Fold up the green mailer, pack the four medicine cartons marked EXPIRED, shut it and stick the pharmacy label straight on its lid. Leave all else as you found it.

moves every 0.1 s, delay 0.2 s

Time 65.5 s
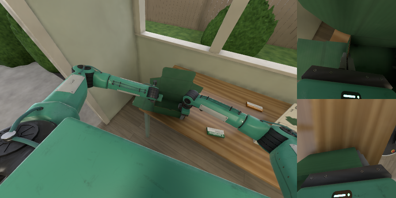C552 R564669342501600501472501404061e625599275 L514659372517586548594500466002e417582349

L499497501496500501500
L498497500
hold
hold
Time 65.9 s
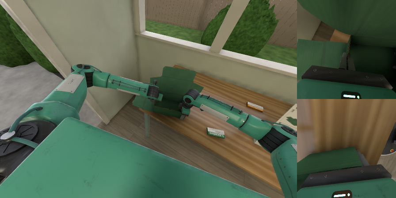C552 R564668341500600500472500404060e625599274 L513659372517588545594500465002e416581349

hold
R500504499
R500508499
R501511498
R501515497
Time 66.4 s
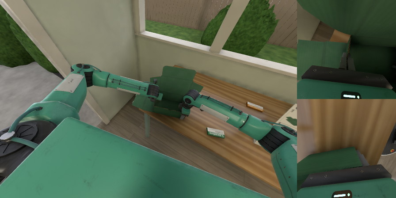C552 R564669341500600501472501404060e625599274 L513659372516589543594500465002e416581349

R501517497
R501520497
hold
hold
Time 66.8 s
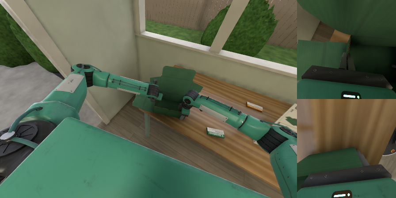C552 R564670342500600501473501404061e625600274 L513659373516588544594500465002e417581350

hold
hold
hold
hold
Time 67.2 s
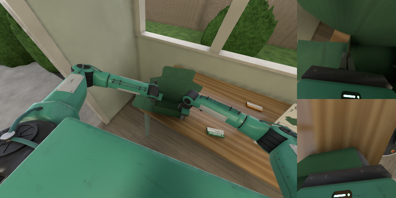C552 R564670343501600501473501404061e625600275 L513659373516588544594500466002e417581350

L501499501501499500510
L501499501501499500506
L502499500
L503500499500500500505
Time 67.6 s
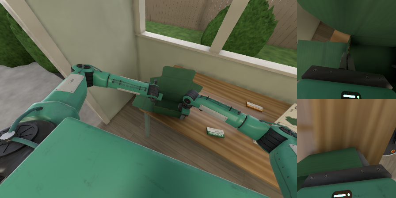C552 R564670343501600501473501404061e625600275 L513659373516588544594500466010e417581350

R500518497 L503498499
R500510498499500501500 L502486501
R499499498499499501500 L500473502499500499500
R499491496500498501500 L494472500495500499500e491480502
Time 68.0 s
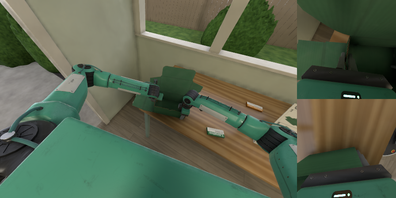C552 R564670343501600501473501404061e625600275 L514658373516588545594500466011e418581350

R498485493500496501500 L486477498490499499496e484482499
R498487489500490500500 L474489495482498499500e474487494
R500493487500483500500 L463499495475498498495
R504498492500478500500e507491498 L459504497474498497500
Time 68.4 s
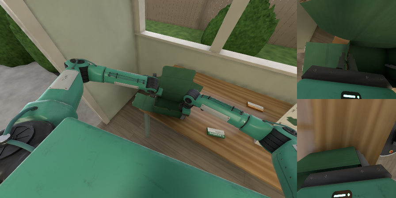C552 R563665340500600501478501403060e626597273 L509647372517592534594495468005e408573348

R507499498500473500500e505489501 L458506498476499496500
R508500500499471500500e504491501 L458508502482499495500
R509500500499471500500e504492501 L456510506489499494500
R509500501500471500500e503493501 L456511509494500493500
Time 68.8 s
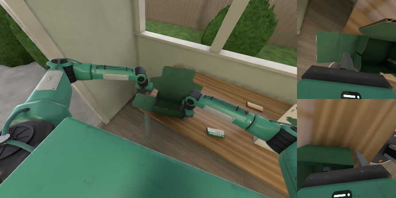C552 R565664337500600501514501401060e630594272 L492649371521598500594480474000e393572341

R508499503500471500500e502493502 L456512512497500493500
R509499504500471500500e502492502 L458514511498500494500
R508500504500471500494e501493503 L463515510499500494500
R507500507500471500500e499493505 L475519507500500496500
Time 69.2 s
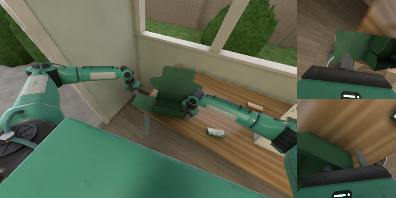C552 R569664338500600500550500414060e631591272 L475653375530595492592469477000e383572334

R506500511500471500489 L489525503500500498500
R505500516500471500500 L498529500
R504501518501472500489 L502528499
R502502519504479499500 L502517499
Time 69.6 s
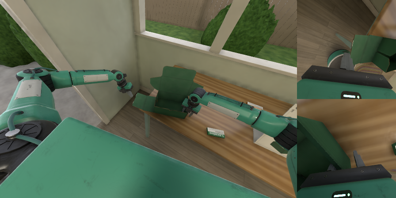C552 R572664342500600500583500444043e631588274 L464662379536593491590463477000e378575329

R499502519509487497488
R498503520513494496500
R497503519514498496491 L500498498
R498503511510500498500e497501503
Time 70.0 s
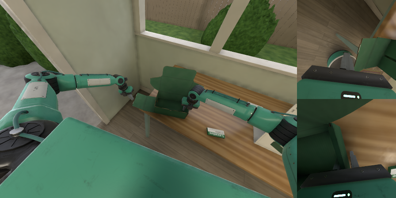C552 R572665351502600507596500473020e628587277 L464670378536593491590463477000e379578330

R499502503504500499495
R501502500
R500503499
hold
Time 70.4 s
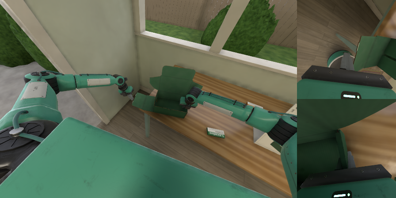C552 R572667356505598520597500475009e627587278 L464670378536593491590463477000e379578330

hold
L511499497
L521495494500499500500
L524482494
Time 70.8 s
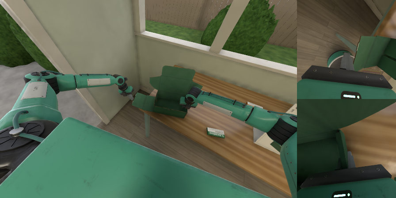C552 R572667357505598520597500475009e627587279 L466670378536593491590463477000e380579331

L523469493500500500521e506488508
L523463492
L522462493500500500540
L521463494
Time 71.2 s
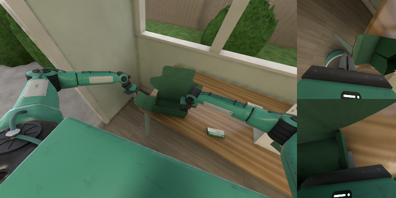C552 R572667357506598520597500475009e628587279 L474661376536593491590463478015e382576333

R499503499 L525464493499500500519
L530469492
L535476490500500500514
L539483489e526497517
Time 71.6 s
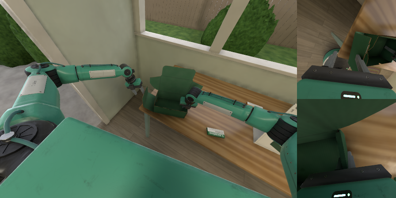C552 R572667357506598520597500475009e627587279 L484645374536593491590463479061e384572335

L540491489e530498518
L539502490501500503500
L537512490501500505500
L531516492501500505500
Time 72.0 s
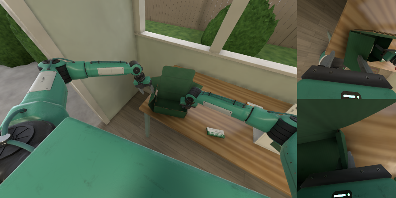C552 R572667357506598520597500475009e627587279 L500640370535593491591464478075e394570342

L524517493501500503496
L519516494
L515516495500501500490
L511515496
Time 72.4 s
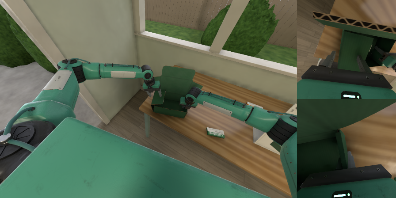C552 R572667357506598520597500475009e627587279 L514648367530595493593469478071e409575348

L508515497500500501493
L503518498501500504500e514505503
L499524499502500506488e515506503
L496523501503500509500e518504504
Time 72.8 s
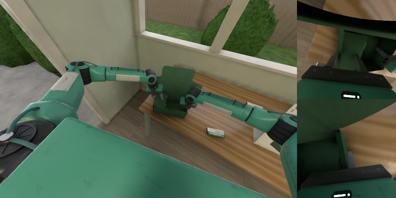C552 R572667357505598520597500475009e627587279 L517653366529596493593470478054e413578349

L496523500503500512490
L494517501503500513487
L494514501503500512490
L493513502504500510490
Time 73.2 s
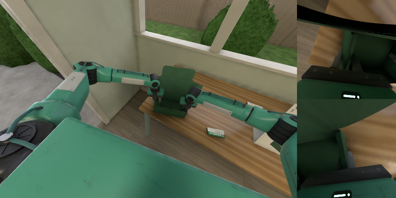C552 R572667357506598520597500475009e627587279 L516662366514599496596486477030e421579351

L495510503504500507489
L496506505507499503500
L499504507511499499493
L500501508513500497493
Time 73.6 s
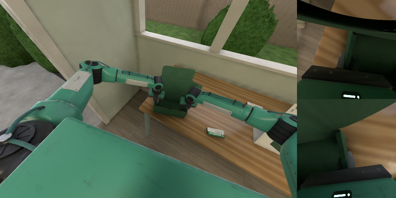C552 R572667357505598520597500475009e627587279 L513666367501600502597500476013e427578352

L501500509513500496500
L501500508509499497500
L500501505e503498501
L500506503e503502500
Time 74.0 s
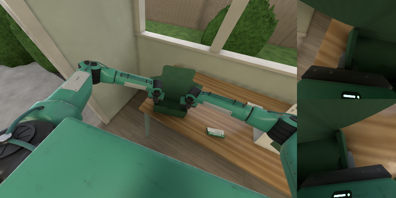C552 R572667357505598520597500474009e627587279 L513666369504598517597500475009e425578352

L499511503e503506499
L499515503
L499520503
L499524502
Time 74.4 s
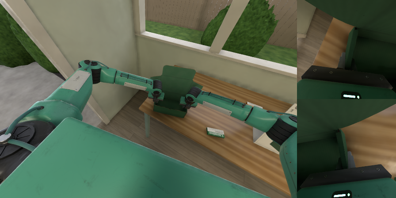C552 R572667358506598520596500474009e627587280 L514667370505598519597500475009e426578353

L498525502500498500500
L498525501
L498524501500498500507
hold
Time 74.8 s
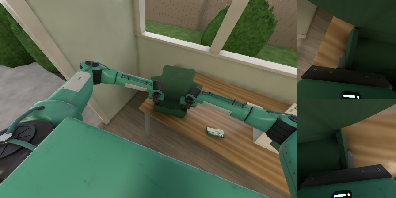C552 R572667358506598520596500474009e627588281 L514669371505598520597500475010e427579353

hold
hold
hold
hold
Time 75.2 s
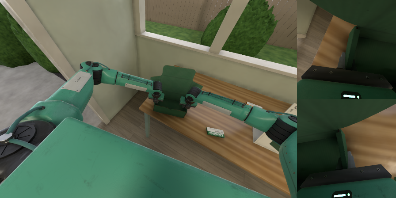C552 R572667358506598520596500474009e627588281 L514669371504598519597500475010e427579353

hold
hold
R499502500500500500510 L500513504501500500511
R499499502500500500520 L501505506501501500520
